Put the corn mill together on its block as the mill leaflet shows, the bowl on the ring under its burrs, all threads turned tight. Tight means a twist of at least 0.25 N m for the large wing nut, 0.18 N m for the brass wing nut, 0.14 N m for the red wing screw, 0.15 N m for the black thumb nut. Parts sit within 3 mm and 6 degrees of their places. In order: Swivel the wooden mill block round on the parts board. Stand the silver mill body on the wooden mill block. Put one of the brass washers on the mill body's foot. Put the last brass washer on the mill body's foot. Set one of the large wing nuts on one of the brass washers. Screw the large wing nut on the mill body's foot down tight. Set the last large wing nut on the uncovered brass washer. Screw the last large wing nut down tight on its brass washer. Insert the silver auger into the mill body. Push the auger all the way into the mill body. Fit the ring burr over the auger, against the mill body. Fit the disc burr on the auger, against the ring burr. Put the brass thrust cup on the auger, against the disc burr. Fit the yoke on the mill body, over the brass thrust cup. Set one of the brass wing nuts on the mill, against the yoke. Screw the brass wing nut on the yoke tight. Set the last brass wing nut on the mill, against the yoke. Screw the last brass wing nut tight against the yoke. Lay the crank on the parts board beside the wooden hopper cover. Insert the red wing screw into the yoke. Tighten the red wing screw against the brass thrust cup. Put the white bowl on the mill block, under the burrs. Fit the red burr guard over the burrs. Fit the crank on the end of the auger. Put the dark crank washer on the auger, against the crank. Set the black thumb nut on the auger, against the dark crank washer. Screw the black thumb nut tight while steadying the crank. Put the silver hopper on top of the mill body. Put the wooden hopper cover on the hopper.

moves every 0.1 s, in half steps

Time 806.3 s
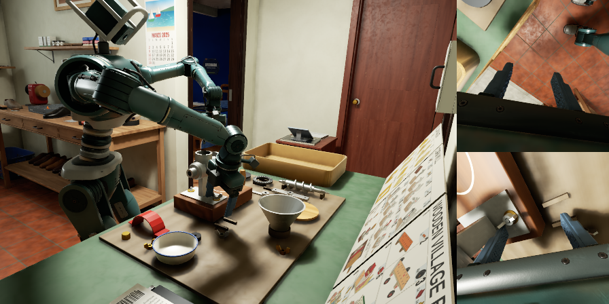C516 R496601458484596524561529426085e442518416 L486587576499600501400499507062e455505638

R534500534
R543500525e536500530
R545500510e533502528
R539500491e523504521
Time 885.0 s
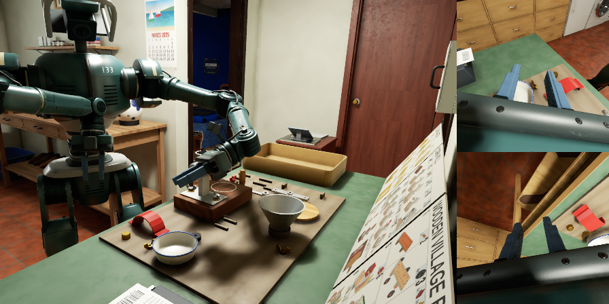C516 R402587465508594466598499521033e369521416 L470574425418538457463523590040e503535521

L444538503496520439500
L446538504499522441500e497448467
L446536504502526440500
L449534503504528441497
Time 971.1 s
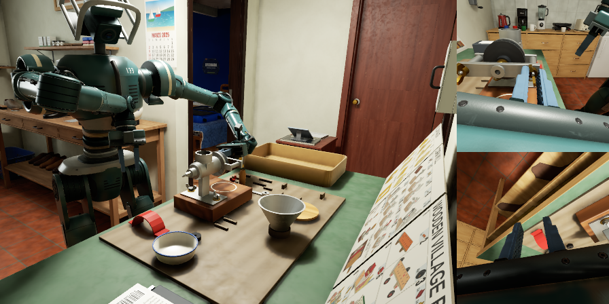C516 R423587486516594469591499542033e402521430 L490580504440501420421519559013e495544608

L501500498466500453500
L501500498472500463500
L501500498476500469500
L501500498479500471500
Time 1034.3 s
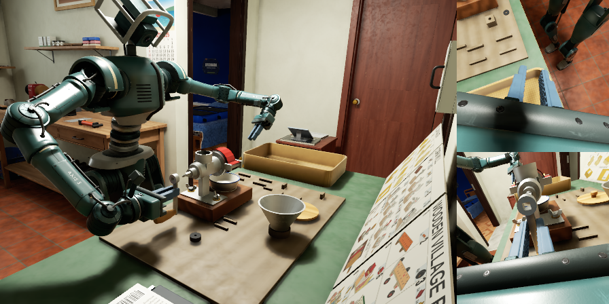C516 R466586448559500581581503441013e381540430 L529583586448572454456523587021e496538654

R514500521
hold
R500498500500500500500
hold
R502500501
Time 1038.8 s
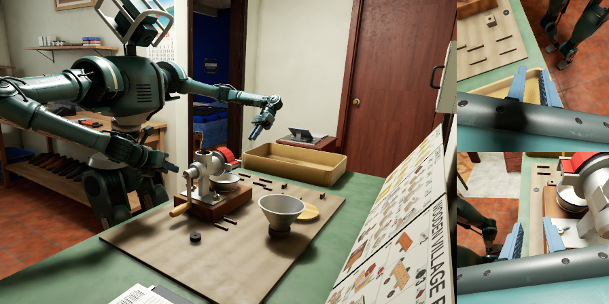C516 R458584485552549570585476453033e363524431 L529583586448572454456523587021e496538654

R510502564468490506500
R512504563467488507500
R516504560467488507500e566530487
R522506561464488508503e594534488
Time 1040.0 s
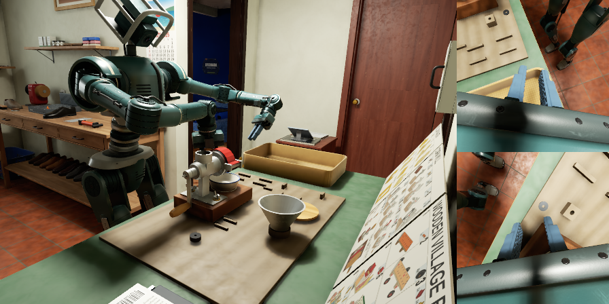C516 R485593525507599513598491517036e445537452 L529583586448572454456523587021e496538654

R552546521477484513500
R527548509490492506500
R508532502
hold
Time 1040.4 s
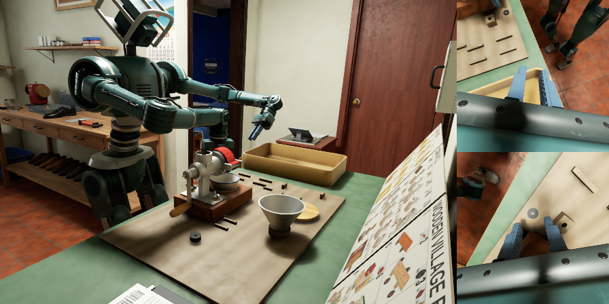C516 R493601528500600502597500525036e453539463 L529583586448572454456523587021e496538654

hold
R500500500
R500508500500500500500
R500528500
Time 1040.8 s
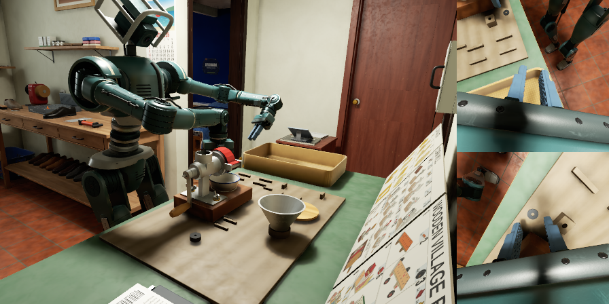C516 R493602528500600502597499525036e453539463 L529583586448572454456523587021e496538654

R500544500
R499544502
R500536500
R499530502
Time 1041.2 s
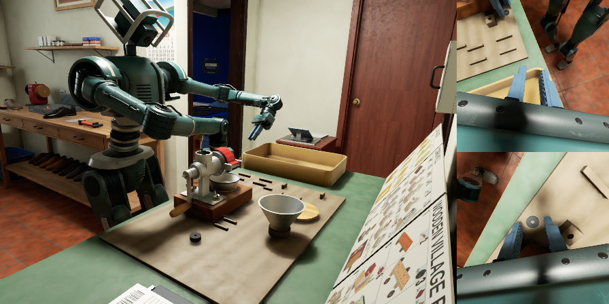C516 R493611528500600502597499525036e452543464 L529583586448572454456523587021e496538654

R500526500
hold
hold
R500506500
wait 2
R500504500
R500502500500500500497
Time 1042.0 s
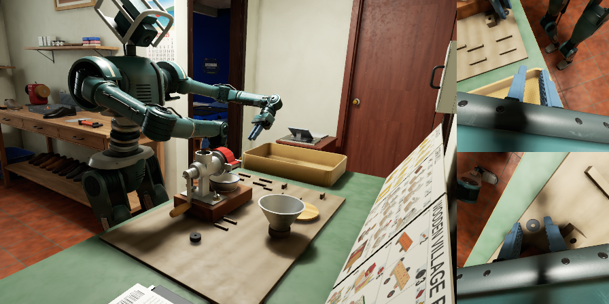C516 R493613528500600502597499525036e452545465 L529583586448572454456523587021e496538654

hold
R500502500500500500497
R500502500500500500497
R500502500500500500497
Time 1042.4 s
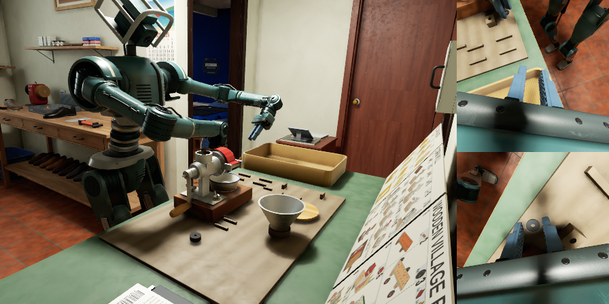C516 R493613528500600502597499525030e452545465 L529583586448572454456523587021e496538654

R500502500500500500497
R500502500500500500497
R500502500500500500497
R500502500500500500497
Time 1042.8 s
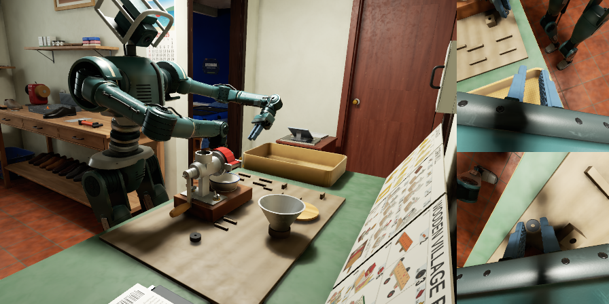C516 R493613528500600502597499525024e452544465 L529583586448572454456523587021e496538654

R500502500500500500497
R500502500500500500497
hold
R500502500500500500497
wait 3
R501498498
R501486498
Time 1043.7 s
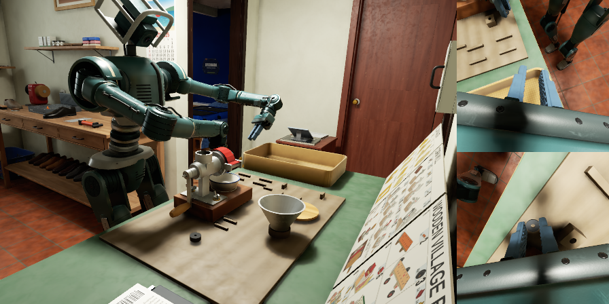C516 R493613528500600502597499525021e452544465 L529583586448572454456523587021e496538654

R500472500
R502466501
R500472500
R500484500
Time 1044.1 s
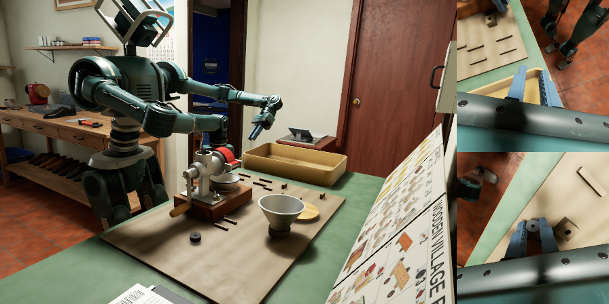C516 R493607528500600502597499525021e453542464 L529583586448572454456523587021e496538654

hold
hold
hold
R498460495503502499500
R497418489506504497500
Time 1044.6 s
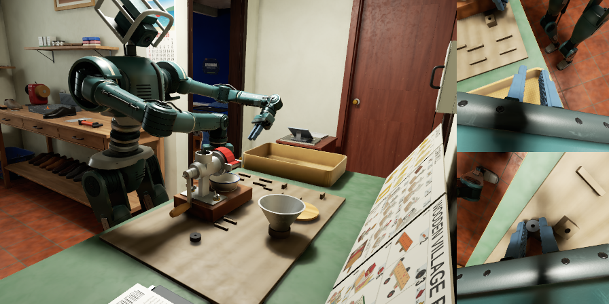C516 R493604528501600502597499524021e452540463 L529583586448572454456523587021e496538654

R492392473514508491500
R486388459520512488500
R484386449525516486500
R483386446528518485500
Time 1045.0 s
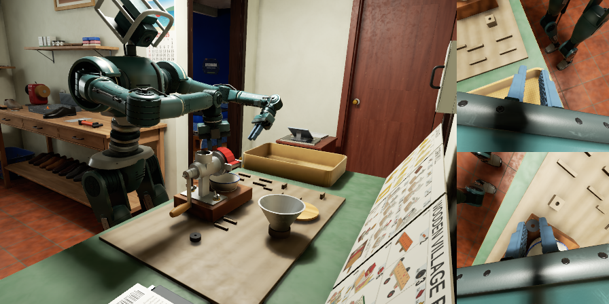C516 R490581520510598515598488516021e443531449 L529583586448572454456523587021e496538654

R480394442530518486500
R479398437532520485500
R475406426538522484500
R473412418545524483500
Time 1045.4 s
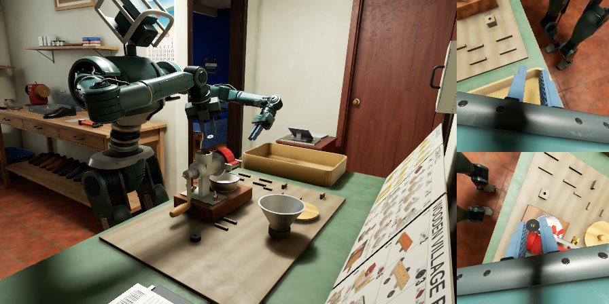C516 R486559507524591534597475497021e422527434 L529583586448572454456523587021e496538654

R469426412550524483500
R469438405556524484500
R467462399559524486500
R464484396561522487500
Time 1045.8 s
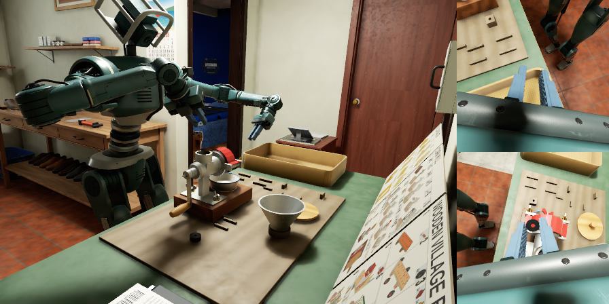C516 R479546488542568560591470470021e389528427 L529583586448572454456523587021e496538654

R464508396560520489500
R467528399559516490500
R469550405557514491500
R470566410553510494500
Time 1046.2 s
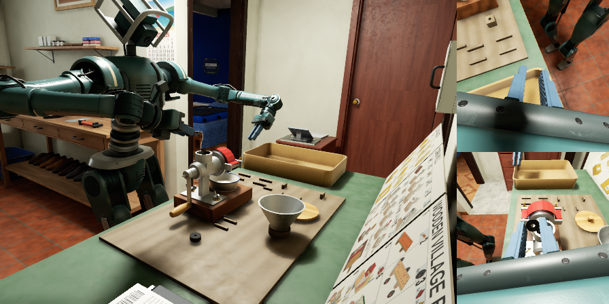C516 R473549469553540575584480451021e367525430 L529583586448572454456523587021e496538654

R472580420547506493500
R475592431541504494500
R480596442539504495500e539550495
R486588457533502497500e544556498
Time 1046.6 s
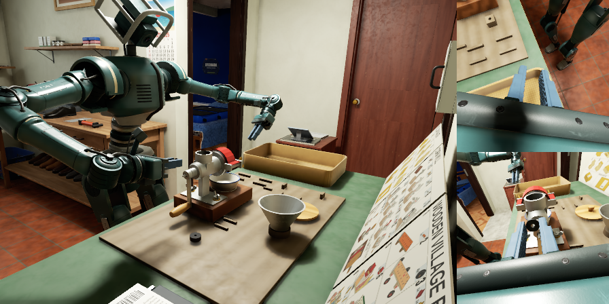C516 R467569451559509580581496441021e370532430 L529583586448572454456523587021e496538654

R505558491522500496500e538550502
R521532525512500499500
R522508527
hold
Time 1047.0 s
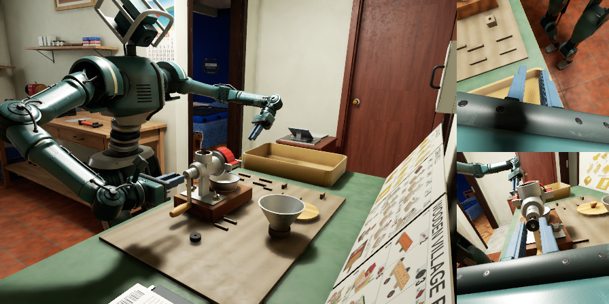C516 R469578451559499580580501441021e376539430 L529583586448572454456523587021e496538654

hold
R500500500
R501500503
R505502507
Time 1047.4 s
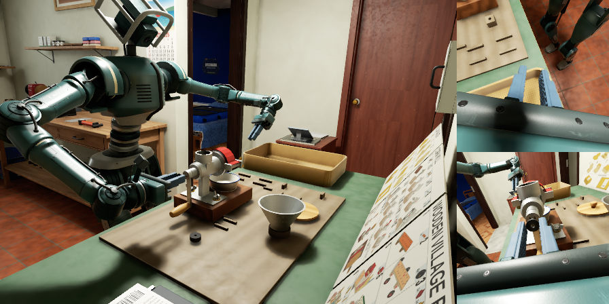C516 R469577452559499580580501441021e376539430 L529583586448572454456523587021e496538654

R509502514
R512500515
R510500512
R505500507
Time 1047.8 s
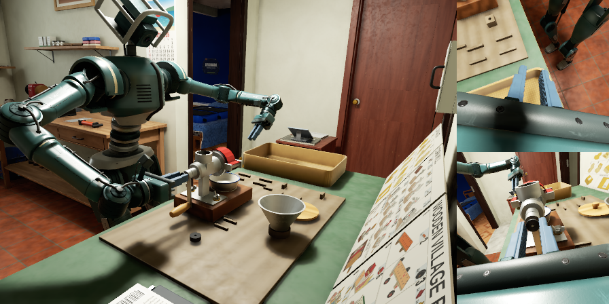C516 R471578454559499580580501441021e377540430 L529583586448572454456523587021e496538654

hold
hold
hold
R503500504
R505500507
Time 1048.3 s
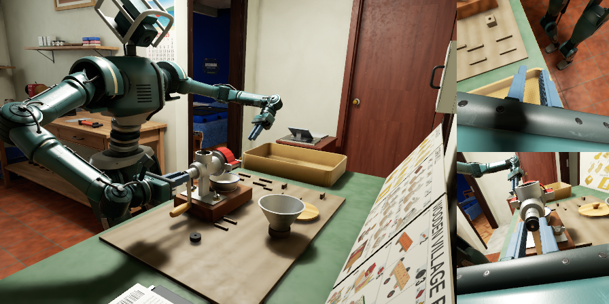C516 R472578455559499580580501441021e377540430 L529583586448572454456523587021e496538654

R507500508
R507500508
hold
hold
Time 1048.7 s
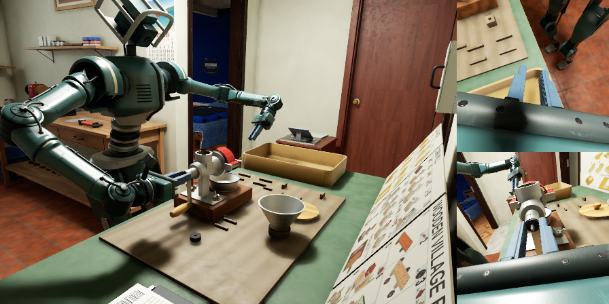C516 R473578456559499580580501441021e377541430 L529583586448572454456523587021e496538654

hold
R500500500500500500511
hold
hold
hold
